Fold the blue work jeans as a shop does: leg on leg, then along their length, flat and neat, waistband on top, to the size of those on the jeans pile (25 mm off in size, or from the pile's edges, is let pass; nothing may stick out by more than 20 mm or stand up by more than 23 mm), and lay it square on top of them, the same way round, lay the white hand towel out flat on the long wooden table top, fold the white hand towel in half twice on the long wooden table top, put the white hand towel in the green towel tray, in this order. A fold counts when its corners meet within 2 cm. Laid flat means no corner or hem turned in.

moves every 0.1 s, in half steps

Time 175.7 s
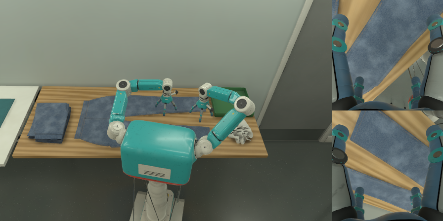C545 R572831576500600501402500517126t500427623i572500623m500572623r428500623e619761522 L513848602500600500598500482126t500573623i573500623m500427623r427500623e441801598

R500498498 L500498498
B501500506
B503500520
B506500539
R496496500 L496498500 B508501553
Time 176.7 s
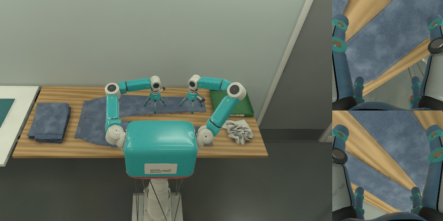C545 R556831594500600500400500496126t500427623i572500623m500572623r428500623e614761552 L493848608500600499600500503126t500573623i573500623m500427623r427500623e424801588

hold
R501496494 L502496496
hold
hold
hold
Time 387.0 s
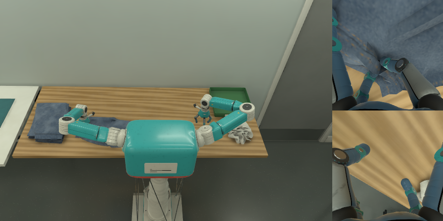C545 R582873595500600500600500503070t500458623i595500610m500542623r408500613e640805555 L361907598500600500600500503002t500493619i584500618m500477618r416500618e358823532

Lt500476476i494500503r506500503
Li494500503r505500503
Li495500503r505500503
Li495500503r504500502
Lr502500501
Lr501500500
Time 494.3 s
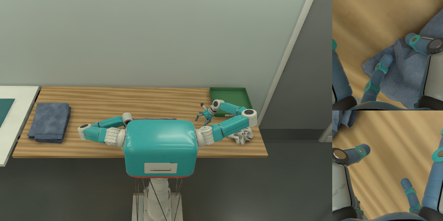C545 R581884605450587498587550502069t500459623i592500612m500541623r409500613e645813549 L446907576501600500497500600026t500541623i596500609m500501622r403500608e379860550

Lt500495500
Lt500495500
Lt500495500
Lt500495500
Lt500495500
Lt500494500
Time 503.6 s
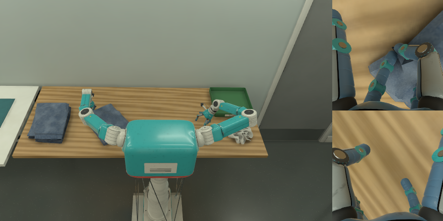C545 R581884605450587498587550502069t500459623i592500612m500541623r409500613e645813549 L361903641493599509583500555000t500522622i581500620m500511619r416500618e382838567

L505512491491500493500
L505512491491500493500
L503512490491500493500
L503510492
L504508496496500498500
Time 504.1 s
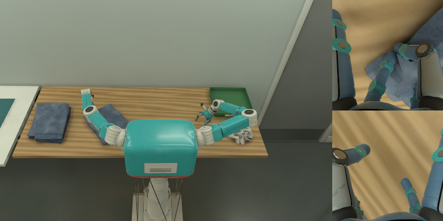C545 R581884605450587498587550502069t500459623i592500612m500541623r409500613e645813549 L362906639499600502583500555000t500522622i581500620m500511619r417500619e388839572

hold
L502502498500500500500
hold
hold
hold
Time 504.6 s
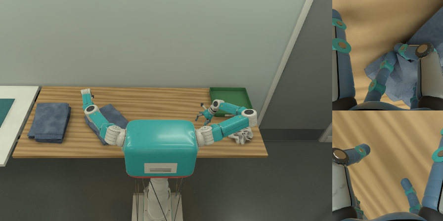C545 R581884605450587498587550502069t500459623i592500612m500541623r409500613e645813549 L362906639500600500583500555000t500522622i581500620m500511619r417500619e389838573

L500498498500500500500
hold
hold
hold
L500498500
L500498498500500500500
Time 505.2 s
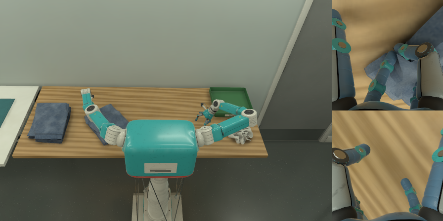C545 R581884605450587498587550502069t500459623i592500612m500541623r409500613e645813549 L362905639501600499583500555000t500522622i581500620m500511619r417500619e390838574

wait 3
Li502500498m500531462
Lt500473485i506500496m500523475r496500497
Lt500483494i512500491m500500494r493500495
Lt500492500i511500492m500476504r488500491
Lt500495501m500474503r487500490
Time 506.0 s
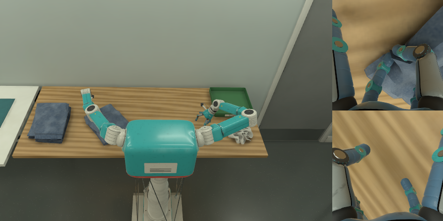C545 R581884605450587498587550502069t500459623i592500612m500541623r409500613e645813549 L362906639501600499583500555001t500517622i587500616m500503620r413500616e390838574

Lt500498501m500476502r490500491
Lm500486502r492500493
Li504500497m500496501r494500494
Lt500504500m500497501r494500494
Lr496500495
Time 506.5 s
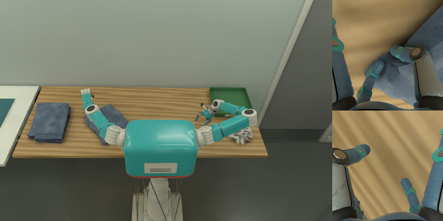C545 R581884605450587498587550502069t500459623i592500612m500541623r409500613e645813549 L362906639501600499583500555020t500516623i591500613m500482623r403500608e390838574

Lt500504500i503500497r499500498
Lt500503500i503500497r501500500
Lt500505500i503500497m500497500r501500501
Lt500506500i505500496m500496500
Lt500504500m500496500
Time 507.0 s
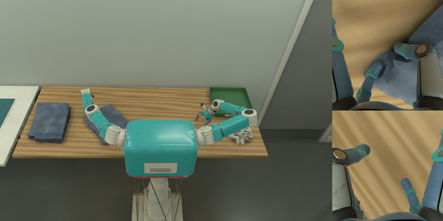C545 R581884605450587498587550502069t500459623i592500612m500541623r409500613e645813549 L362906639501600499583500555030t500523623i592500612m500479623r405500610e390838574

Lr497500497
Lt500504500m500495500
Lt500505500m500495500
Lt500505500r498500498
hold
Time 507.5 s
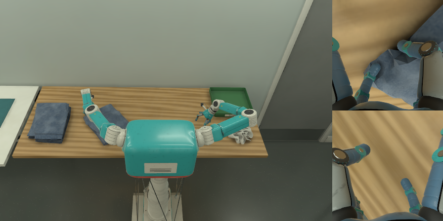C545 R581884605450587498587550502069t500459623i592500612m500541623r409500613e645813549 L362906639501600499583500555042t500529623i596500609m500473623r404500609e390838574

Lt500506500m500495501
Lt500506500r499500499
Lm500496500
hold
Lt500504500m500496500
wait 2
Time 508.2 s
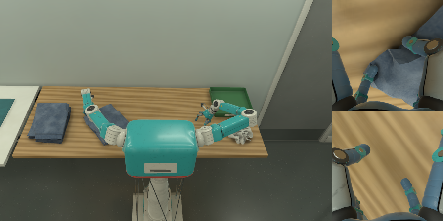C545 R581884605450587498587550502069t500459623i592500612m500541623r409500613e645813549 L362906639501600499583500555057t500538623i596500609m500467623r404500609e390838574

Lt500501500
Lt500499500r498500498
Lm500504499r499500499
Lt500494499i499500501m500510498r501500501
Rt500503500m500497500r494500495 Lt500491498i495500504m500514496r504500504
R500496498498502500500t500505500m500495500 L500496500502500502500t500493499i493500506m500509498r507500505
R500492498496506498500t500505500m500495500 Lm500504500r507500505
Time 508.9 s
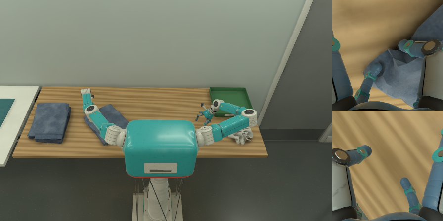C545 R581884605450587498587550500063t500462623i592500612m500538623r405500610e645813549 L362906639500600500583500555038t500529622i591500613m500478620r409500613e389838573

R498488498494512499500m500496499 L500490498i496500503m500500501r505500504
R496486498492518497500t500512497i502500498m500482495r501500501 L502482498i499500501m500499501r506500504
R496484498489524495500t500504499i504500497m500494499r500500499 L502474498502500502500t500500501i501500499m500499501r503500502
R496482498487526495500t500499500m500502501 L504470498i502500498m500498501r499500499
R494482497485528495500i503500497 L504468496t500506501i504500497m500488501r490500492
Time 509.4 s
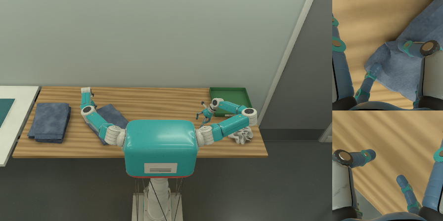C545 R580881605452588499587547482048t500468622i593500611m500530622r406500610e644811549 L363901639499600501583500555039t500529623i589500615m500477622r413500616e384837570

R492482497485528495500t500497501i503500497r498500498 L506468495i505500496
R494486499490520497500i503500497r498500498 L504476496m500491501
Ri503500497r498500498
Li503500497
R500498498500500500500r498500498 Li503500497
R500496498500502500500r496500496 L502494498i503500497
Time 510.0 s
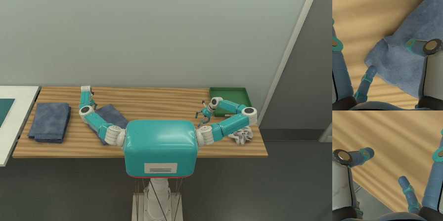C545 R579879605454589499584543466056t500465623i593500612m500534623r408500612e644809549 L363897638499600501583500555055t500535623i592500612m500466623r404500609e382835568

R498494498498506500500 L506488495
R494490497494512499500 L511480491500498500500
R491488495492518497500 L517472488
R489486495490524497500 L523464486500498500500
R487486495488530497500 L530458483500496500500
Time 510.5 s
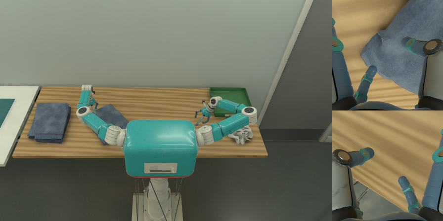C545 R578877605455589499580540455056t500465623i592500612m500534623r408500612e644808549 L366893636499600501583500556055t500535623i592500612m500466623r404500608e377834564

R485484495486532497500 L536454482
R485484493483532496500 L538454482500496498500
R485484493483534496500 L540458482
R485484495485534495500 L542462482500498500500
R485486495485532495500 L544464481500496500500
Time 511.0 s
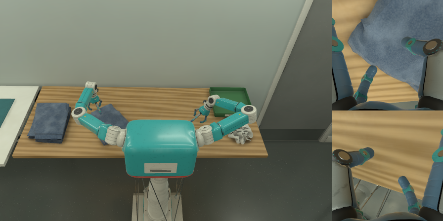C545 R574873604458591500561528426056t500465623i592500612m500534623r408500612e643806551 L378881631499600501581500559055t500535623i592500612m500466623r404500608e372830559

R485486493486532497500 L544466481
R485488493486534497500 L546470481500496498500
R485488495486534497500 L550474481
R485490495485532495500 L550478481498496500500
R485492495485530495500 L552482482498496500500
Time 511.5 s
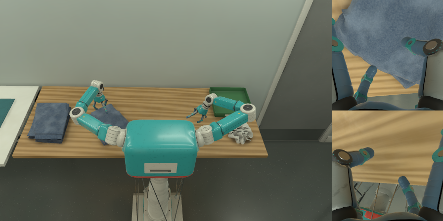C545 R570871603461592500535515408056t500465623i592500612m500534623r408500612e641805553 L390874626500600500579500562055t500535623i592500612m500466623r404500608e371828557

R485492495486530497500 L555486484500494500500
R485492495488530499500e493490509 L556486482500492500500
R485494493490528499500 L558488482500492498500
R485492495490526497500 L560488482500492498500
R485494495490528497500 L562490481500492500500
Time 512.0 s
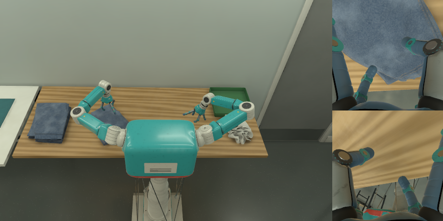C545 R566870602462593499510503401056t500465623i592500612m500534623r408500612e640803556 L406871621500600500574500567055t500535623i592500612m500466623r404500608e372828558

R485494495490528497500 L567490483500490500500
R487494493490528497500 L570490481500490500500
R487492495490528499500 L570490481500492500500e519496524
R485494495490528499500 L573490482500492500500e519490524
R485496495490528497500 L575492482500492500500
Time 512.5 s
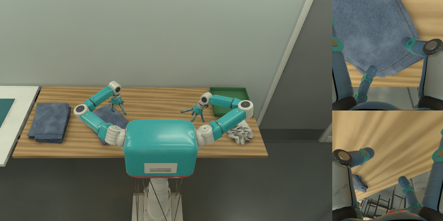C545 R562869601463593500483493402056t500465623i592500612m500534623r408500612e638803558 L424869617500600500569500573055t500535623i592500612m500466623r404500608e376828564

R485494495490528497500 L579492482500492500500e530492533
R485494495488528499500 L581494482500492500500e532484535
R487496495490526499500 L581494482500492500500
R487496495490524497500 L579494482500492498500
R487496495492522497500 L569496485500492498500
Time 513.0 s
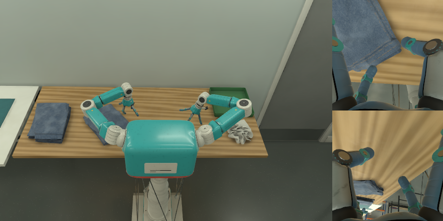C545 R558868600465594499459484410056t500465623i592500612m500534623r408500612e636802561 L446868612500600500563500578055t500535623i592500612m500466623r404500608e386826573

R490496497494520499500 L557496486500494500500
R494498497494514499500 L543496489500496500500e526488519
R496498496496508500500 L531496493e515480512
R496498496498506500500 L518498496e509486507
R500498498
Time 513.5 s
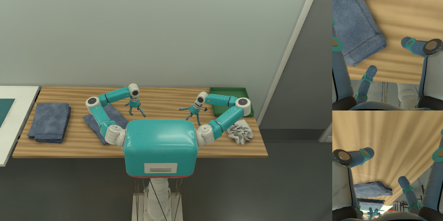C545 R557868600466594499448480417056t500465623i592500612m500534623r408500612e635801562 L456868610500600500560500580055t500535623i592500612m500466623r404500608e392824578

hold
hold
hold
L500496498 B495500500
B484500500
L499494494502498500500 B470500500
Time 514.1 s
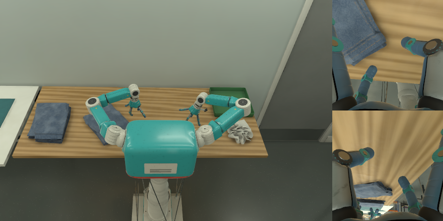C545 R557869598466594499448480417056t500465623i592500612m500534623r408500612e635801559 L456869607500600499560501580055t500535623i592500612m500466623r404500608e392824575

B457500500
B448500500
B444500500
B447500500
B454500500
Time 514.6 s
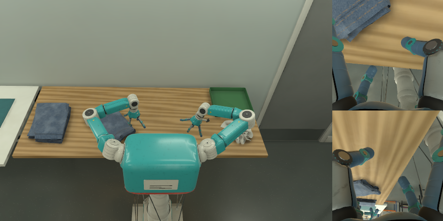C545 R558868570466594499448480417056t500465623i592500612m500534623r408500612e636801533 L457868580500600501559500580055t500535623i592500612m500466623r404500608e393824549

B465500500
L500500502 B480500500
B493500502
B499500507
B500500515
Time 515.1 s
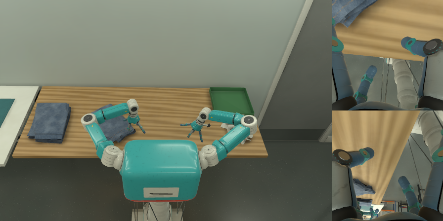C545 R558868561466594499448480417056t500465623i592500612m500534623r408500612e636801524 L457868571500600500559500580055t500535623i592500612m500466623r404500608e393824538

R499496494 B500500522
B501501528
R498498500 B501502534
L498500502 B501503541
B500503547
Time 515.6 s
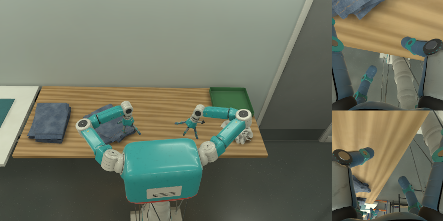C545 R547868566466594495458480411056t500465623i592500612m500534623r408500612e629801538 L447868565500600500550500587055t500535623i592500612m500466623r404500608e386824526

B500505550
L500496498 B500507555
R498498500500498500500 B500509561
B500510566
L500498498 B501513570
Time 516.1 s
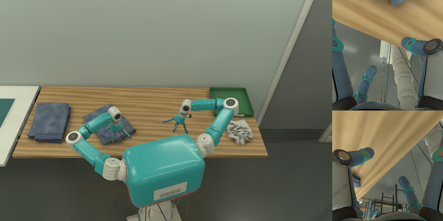C545 R527868573468594488479480404056t500465623i592500612m500534623r408500612e613801564 L429868550500600500530500595055t500535623i592500612m500466623r404500608e378824499

B502515573
R498498500 B502517575
B502520577
L502496498 B503522580
B504525579
